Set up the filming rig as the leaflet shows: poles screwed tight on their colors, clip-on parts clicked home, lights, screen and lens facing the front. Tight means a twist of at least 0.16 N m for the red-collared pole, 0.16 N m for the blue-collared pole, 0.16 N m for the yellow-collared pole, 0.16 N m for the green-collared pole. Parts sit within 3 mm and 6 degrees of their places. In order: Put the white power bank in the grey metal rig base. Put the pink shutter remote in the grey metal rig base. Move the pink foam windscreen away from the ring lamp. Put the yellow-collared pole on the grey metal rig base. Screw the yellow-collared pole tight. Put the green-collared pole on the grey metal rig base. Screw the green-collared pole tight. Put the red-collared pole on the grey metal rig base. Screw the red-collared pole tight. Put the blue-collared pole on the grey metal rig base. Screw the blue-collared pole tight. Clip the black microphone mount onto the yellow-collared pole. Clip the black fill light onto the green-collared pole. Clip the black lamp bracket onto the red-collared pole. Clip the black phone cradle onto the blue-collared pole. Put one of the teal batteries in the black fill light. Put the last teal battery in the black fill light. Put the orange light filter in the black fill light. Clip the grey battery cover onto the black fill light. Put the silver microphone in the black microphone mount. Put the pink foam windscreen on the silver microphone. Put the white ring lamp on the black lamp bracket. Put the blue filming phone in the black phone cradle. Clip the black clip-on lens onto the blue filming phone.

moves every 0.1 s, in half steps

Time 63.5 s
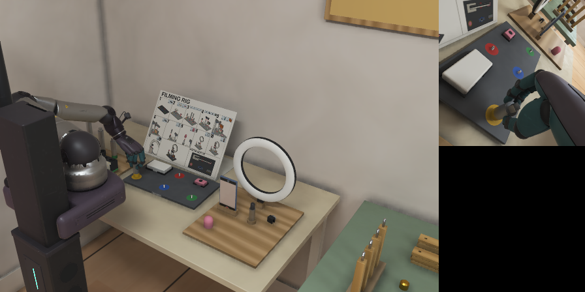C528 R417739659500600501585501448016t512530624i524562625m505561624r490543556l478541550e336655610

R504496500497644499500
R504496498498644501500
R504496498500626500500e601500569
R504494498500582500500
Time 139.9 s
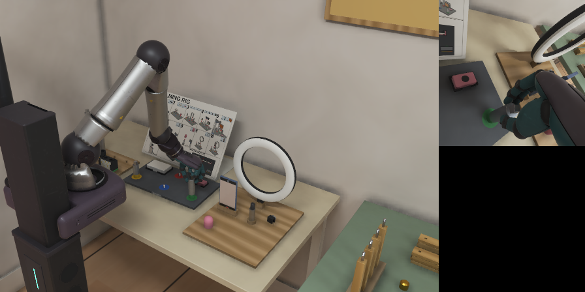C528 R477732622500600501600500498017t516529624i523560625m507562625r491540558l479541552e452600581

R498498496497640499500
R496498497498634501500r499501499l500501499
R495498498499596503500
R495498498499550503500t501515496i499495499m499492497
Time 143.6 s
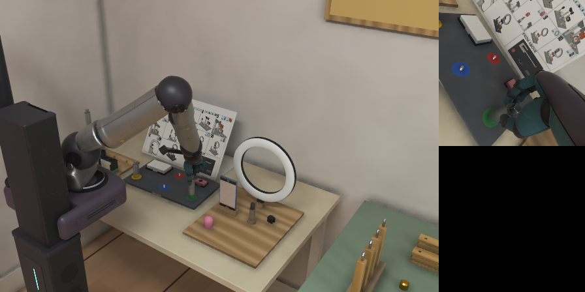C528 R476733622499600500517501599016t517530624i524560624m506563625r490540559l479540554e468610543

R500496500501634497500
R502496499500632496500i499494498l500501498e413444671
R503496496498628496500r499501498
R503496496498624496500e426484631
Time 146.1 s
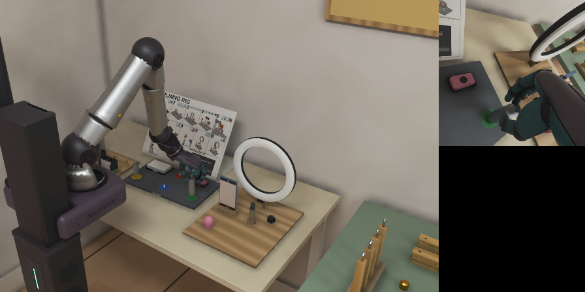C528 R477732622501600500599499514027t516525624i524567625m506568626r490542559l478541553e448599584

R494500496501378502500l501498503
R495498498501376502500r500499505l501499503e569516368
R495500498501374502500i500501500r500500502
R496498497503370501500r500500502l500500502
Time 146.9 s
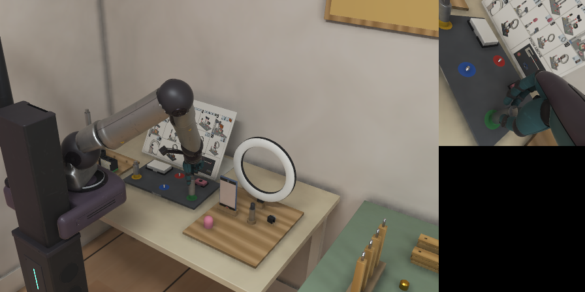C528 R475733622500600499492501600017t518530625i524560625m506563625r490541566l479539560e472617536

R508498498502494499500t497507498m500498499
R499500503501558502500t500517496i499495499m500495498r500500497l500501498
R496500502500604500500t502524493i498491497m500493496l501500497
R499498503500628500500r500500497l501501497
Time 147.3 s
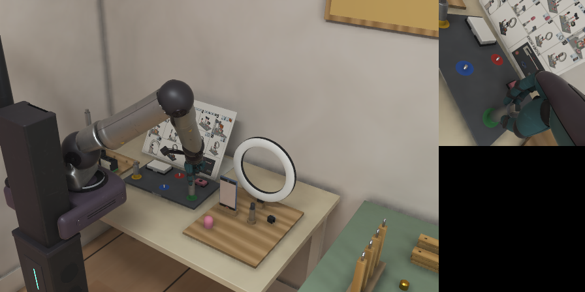C528 R476733622499600499510501600017t514529625i524559625m506563625r490541564l479539558e470612540

R501498502501632497500t504523492m500491496r500500497l501501497e415408679
R504496498500630496500r500500497
R503496496500624496500t506523492r500500497l500500498e416460656
R503496496498620496500i498492497r500500497l500500498
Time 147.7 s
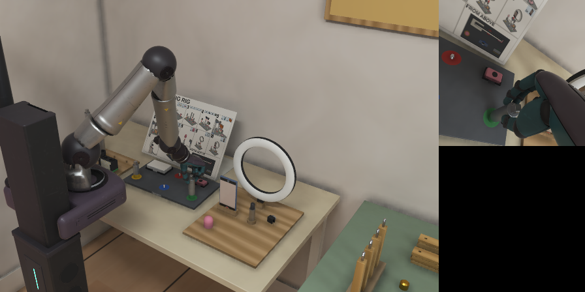C528 R476733622499600501576500565016t515530624i524559625m506564625r490541561l479540555e456599569

R503496496498618496500e432492616
R504496498499618498500t504522493i498490496r500501497l500501498e455506588
R503496496499618498500e481518564
R501496497498622501500
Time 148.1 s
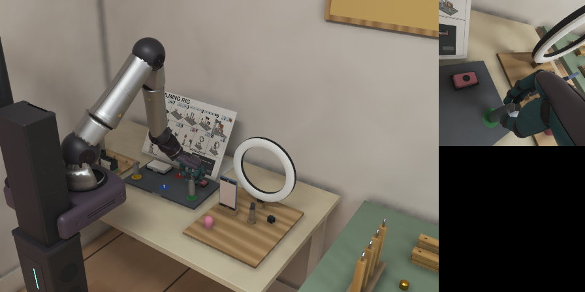C528 R477733622500600501600499501016t516530625i524560625m506563625r490541557l479541552e448599586

R498496496498628501500r499501499l500501498
R495496496496610502500
R495498496498570501500
Rt501511497i499495498m500495498l500500501
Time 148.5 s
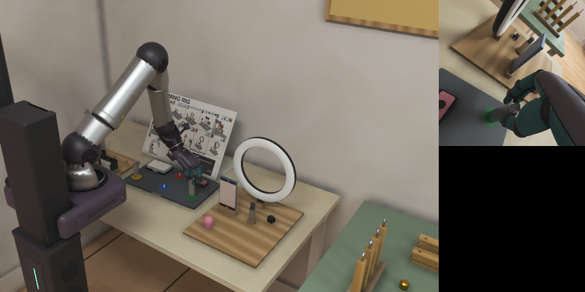C528 R477733622500600500581500441016t517531625i524561625m506563625r490542556l478542551e449605592

R496496497t499499500i500499500m500499500r501500500
Rt499497500i500501500m500502500
Rt499495500i499503500m500504500
Rt499495499i499505499m500505499r500499502l501499502
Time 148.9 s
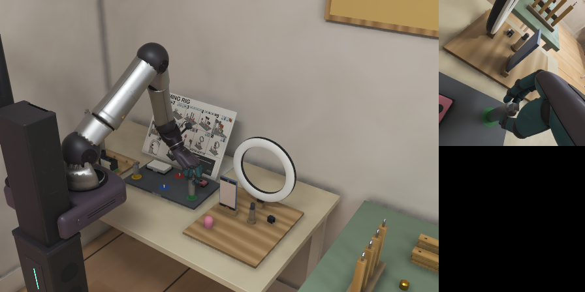C528 R477732622501600500579500438022t517527625i524564626m506565625r491542557l478542552e449605592

Rt498497500i499505500m500503500r499499504l500499502
Rt498500500i500504500m500501500l501497504
Ri500501500r500499506
R502500499500476500500l500500502
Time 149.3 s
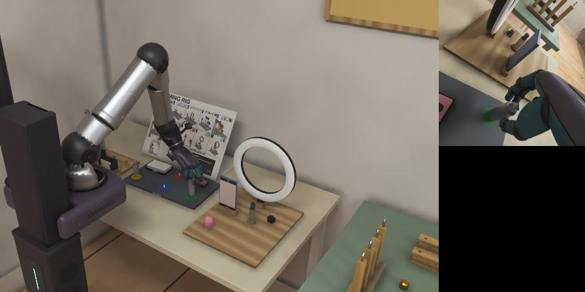C528 R477732622500600500579500438028t515525625i524568625m506568625r490541561l479539556e449605592

R502500499500432500500r500500504l500500502
R502498499500396500500r500500502
R499498498500378500500l501499502e491464455
R496498497500376500500r500500501l500500502
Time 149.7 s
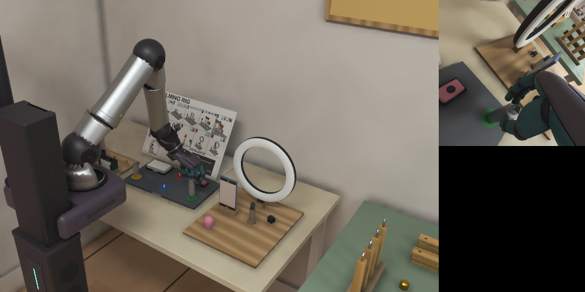C528 R478732622501600500599499483028t515525625i524568625m506568625r490540565l479539558e447600588

R494500496501376502500e537486415
R494500496501378502500e557498396
R494500496501378502500
R495500498503378501500e571522362
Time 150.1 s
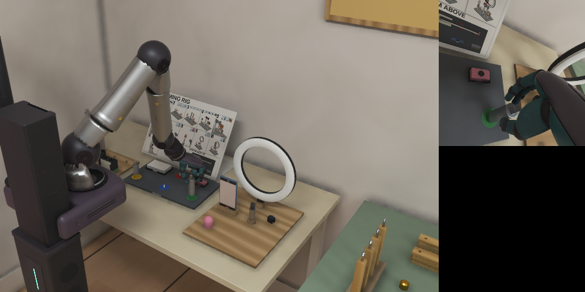C528 R477733623500600500585500553028t515525625i524568625m506568625r490540566l478539559e454599573

R495498498503372501500
R498498496503368501500t500505500i500497500m500496500
R502498495502364499500t500506500i500490500m500495500
R505498493502368499500t500506500i500495500m500495500e579624334
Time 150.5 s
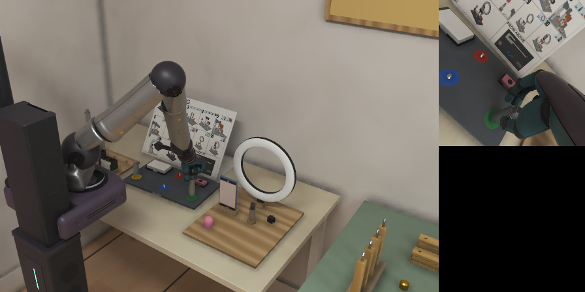C528 R475733623499600499523501597022t515528625i524564625m506565625r490540566l478539559e467608547

R510496493504402498500t500500499i500495500m500495500e555604384
R511494495504444498500i500497500m500495500
Rt498508498m500497499
Rt500517496i499495498m499495497r500500497l501501498
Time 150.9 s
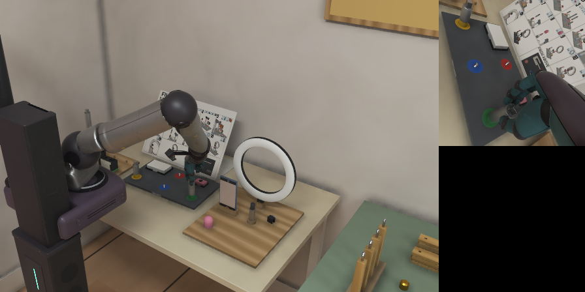C528 R476732622501600500479500598019t517528624i524560626m507563626r490540566l478539559e474621532

Rt501524493i498491496m499491495
Rr500500497l501501497
Rt500521493m500490495r500500497
Rr500500497l500500498
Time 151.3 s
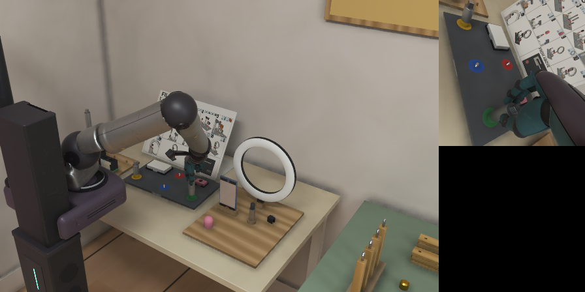C528 R476733622500600500478500598016t517530624i524560625m506563625r490540562l479540556e474621532

R501498502500518500500r500500497l500500498
R499498503501558502500
R497498504501596502500r500500497l500501498
R499498503500620500500
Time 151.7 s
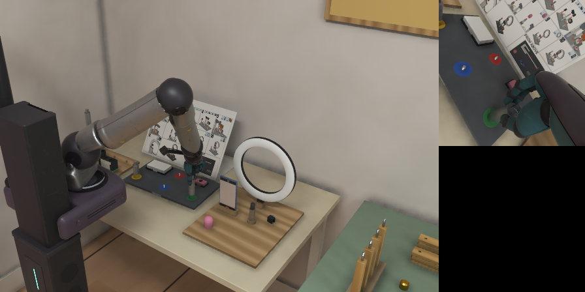C528 R476733622499600500514500599016t516530624i524559625m507563625r490540559l479541553e470614538

R501498502499628498500e421402674
R503498501500630496500t503521493r500501498l500501498
R504496498500628496500
R504496495498622496500
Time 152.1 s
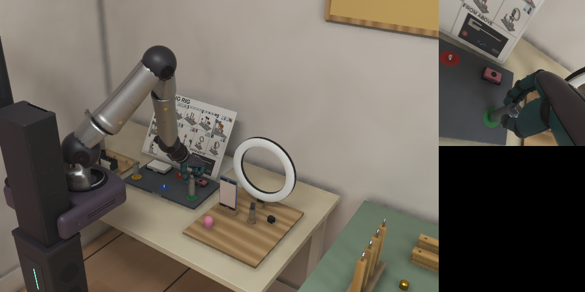C528 R476733623499600501578500563016t515530624i523559625m507564625r490541557l478542551e458600567

R504496495498620496500t504521493m499489495r499501499e426488623
R503496496498618496500
R503496496499620498500
R502496495497622499500e483524563
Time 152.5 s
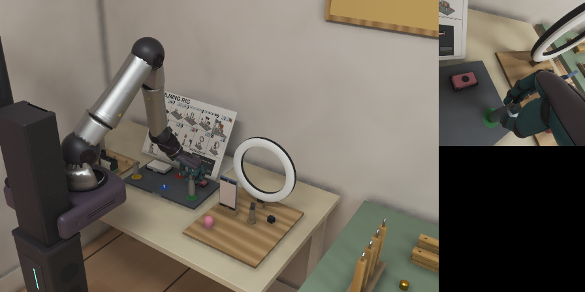C528 R477733623500600501600500498016t516530624i524559625m506563625r490542556l478542551e447599585

R499498494497626499500
R495498496498600501500
R495498496498558501500t503519494m500491496r500501500
Rt501508498i499496499m500495499
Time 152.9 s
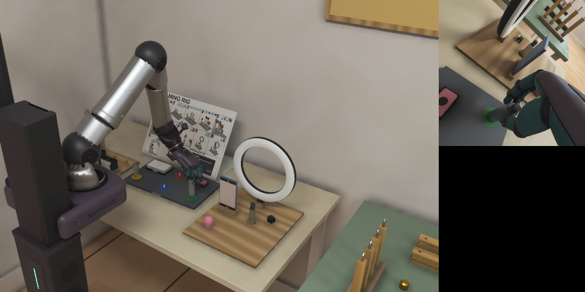C528 R477733622500600500586500448016t518531624i524560625m506564625r490542556l478542551e448603592

R495496496498506501500t499499500i500499500m499500500r500499500
Rt499497500i500502500m500502500r500499500
Rt499495500i500503499m500504499
R498500496
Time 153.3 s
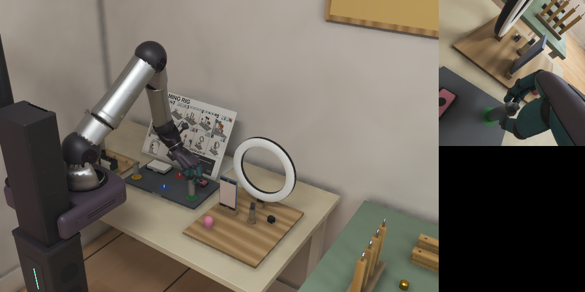C528 R477732622500600500585500447024t517527625i524564625m506567625r490541556l478542551e448604592

Rm500501500
Ri499500500
R499500498500498500500
R502500499500468500500
R502500499502428499500
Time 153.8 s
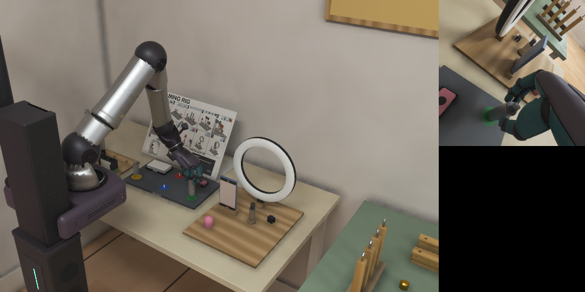C528 R477733622500600499587500451026t517525625i523565625m506567625r490541556l478542551e448603592

R502498499502396499500
R497498499500386500500t499500500i500502500r500500503l501498502e496470457
R494500496500384500500r500499503l500499502e526482433
R494500496500382500500m500501500r500499507l501498505e552494408
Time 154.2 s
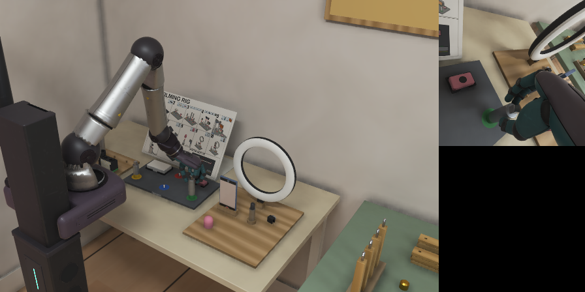C528 R477733622501600499599499512027t516525625i523566625m506567625r490541558l478541553e447599585

R495498498501380502500i500501500l500499504
R497498499501378502500t499501500e571514371
R495498498501376502500r500500502l500500502
R496498497503374501500r500500502
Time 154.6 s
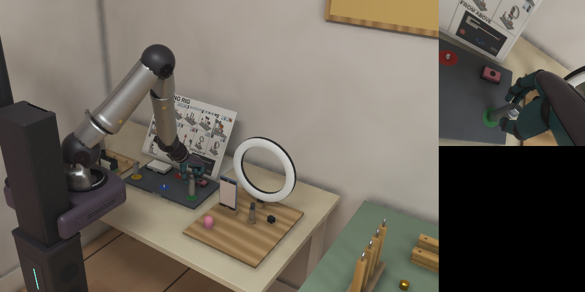C528 R476733623500600499567501574027t515526625i523567625m506568625r490540564l478540557e458600565

R498498496503372501500t500506500i500494501m500495500r500500502l501499503
R502498495503370501500i500491501
R508496494504380498500t500505500i500495500m500495500r500500501e571626344
R512494494504418498500t499500500i500496500m500495500e546596397
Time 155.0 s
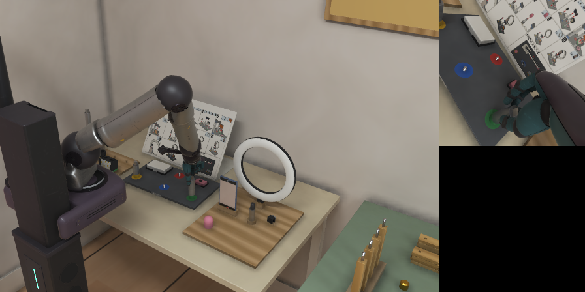C528 R475733622499600499497501600018t517529625i523560626m506564626r490540566l479539560e471615538

R510496497504468498500t498502499i500498499m500499499e517544455
R503498501503532501500t498510497i500494498m500496498r500500499l500501499e487470523
R499500503501584502500t500519494i499491496m500492496r500500497l500500497
R501498502500616500500t501520494i498491497l501500497
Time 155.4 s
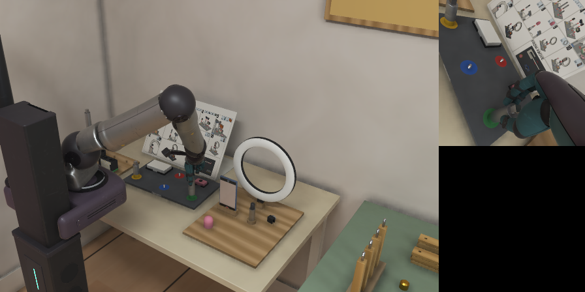C528 R476733622499600500501500600017t515529625i524558625m507563625r490540565l479539559e471615537

R503496501499628498500t502517495i498494498r500500497l501500497
R504496500501628497500t503519494i498493498m499492497r500500497l501501497
R505496497500624496500t504522493i499492497m499490496r500500497
R504496495498620496500r500500497l500500498
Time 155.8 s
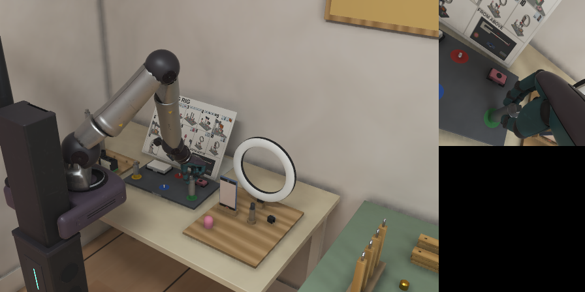C528 R476733623499600501568500573016t515530624i524558625m506563625r490540561l479540555e458600566

R504496495498618496500i498491497r500500497l500500498e417482632
R503496496498616496500l500500498e435496605
R503496496499616498500e464510575
R502496495497616499500r500501498l500501499
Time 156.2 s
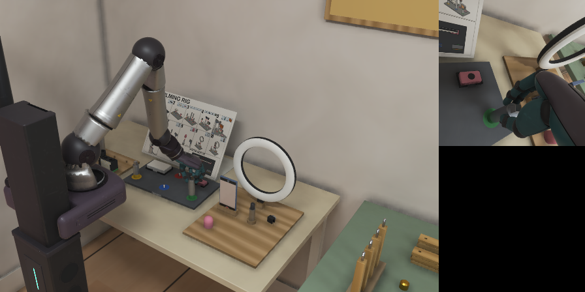C528 R477733623500600501598499521016t517530625i524558625m506563625r490540558l479540553e447599585

R499496494498622501500
R497496495498610501500
R495496494498574501500r499501499l500501499
Rt500513497i499494498m500494498r500501500
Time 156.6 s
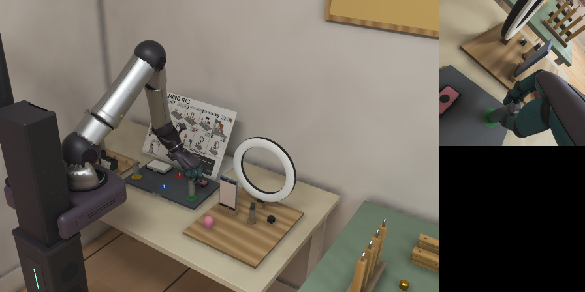C528 R477733622501600500587499451015t518531625i524559626m506563625r490541557l478541552e448603592

Rt500502500i500499500m500499500r500500501l500499500
Rt499498500i500501500m500501500r500499500l500499501
R496498497t499496499i499503499m500503499
Rt498495499i500507499m500505499r500500501l500500501
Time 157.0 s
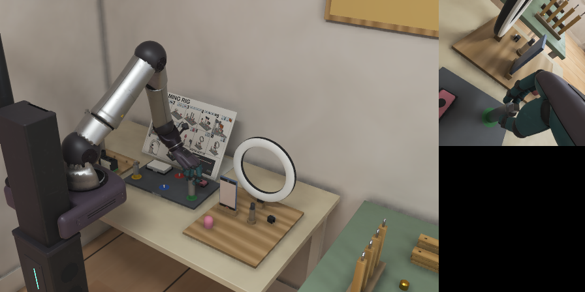C528 R477732622501600500585499447021t518528625i524562626m506565626r490540557l478540552e448604592

Rt498496500i499507499r500500504l501498502
Rt498499500m500501500r500499504l501499505
Ri500501500r500500506
R499500498500484500500r500500504l500500503
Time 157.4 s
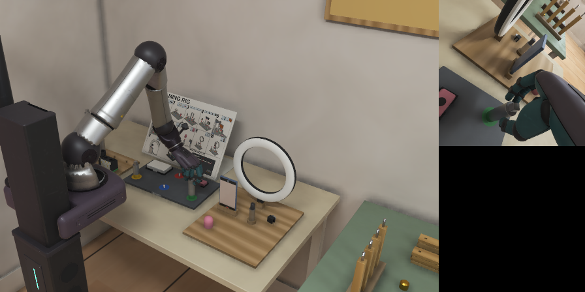C528 R477733622501600500585499447029t516525624i523569625m506568625r490540562l479539556e448604592

R502498499500444500500r500501503l500500502
R502498499500406500500r500500502l500500502e492472466
R499498498500384500500
R496500497501380502500r500500501e517476437
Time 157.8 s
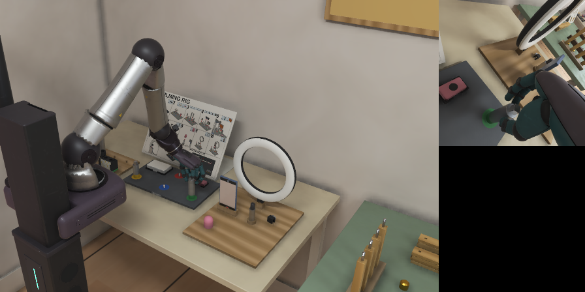C528 R478733622501600500599499488028t516525624i524568625m506568625r490540565l478539559e447600588

R494500496501380502500e544488414
R494500496501380502500e562500394
R496498497501378502500
R495498498503378501500
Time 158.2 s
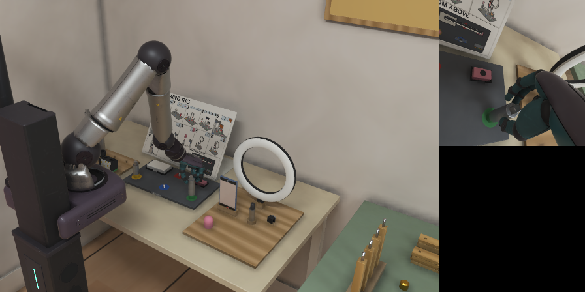C528 R477733623500600499583500556028t516525624i524568625m506568625r490540566l478539559e454599573

R496498497503374501500
R498498496503372501500t499503500i500497500m500497500l500500501
R502498495502370499500t499510500i500490500m500495500
R505496493502372499500t500505500i500496500e577626335
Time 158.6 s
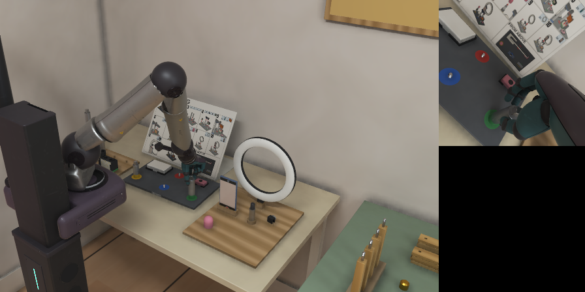C528 R475733623499600499521501598022t515528625i524564625m506565625r490540566l478539560e467608546

R510496493504404498500t500499500i500495500m500495500e552606383
Ri500497500m500495500e527566439
Rt498508498i499497499m500498499l501500499
Rt500518495i499495498m500496497r500500497l501500497
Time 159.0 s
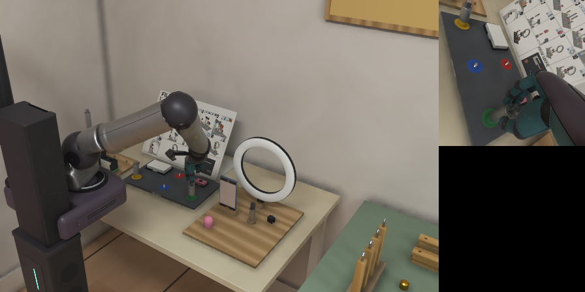C528 R477733622500600500480500598019t516527625i524560625m507562626r490540566l479539560e474621532

Rt501521494i498494498m499495497
Rt501520494i499493498m499493497r500500497l501500497
Rt501520494i498491497m499492497r500500497l501500497
Rt501521493m500491496
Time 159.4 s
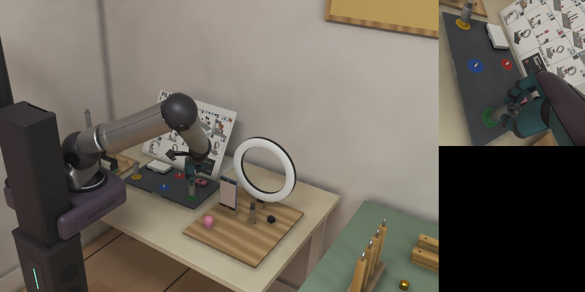C528 R477733622500600500479500598017t517530624i524561625m506563625r490540562l479539556e474622531

R499498503500516500500r500500497l500500498
R499498503500558500500r500500497l500500498
R497498504500598500500
R497498504500626500500r499501498l500501498
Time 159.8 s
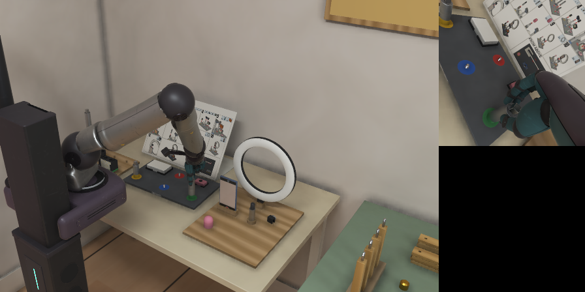C528 R476733622499600500506500600017t516530624i523560625m506562625r491540559l479539553e471614538

R501498502499634498500e414398686
R502496499498630496500
R503496496498626496500t505522493r500501499l500501499
R503496496498620496500e417472644
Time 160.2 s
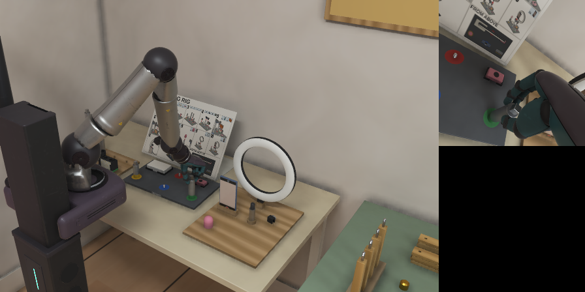C528 R477733622499600500573501568017t515529624i523559625m506563625r490541557l479540552e457600568

R503496496498618496500
R503496496498618496500r500501499l500501499e449504594
R501496497498618496500
R500496496499622498500e493526553
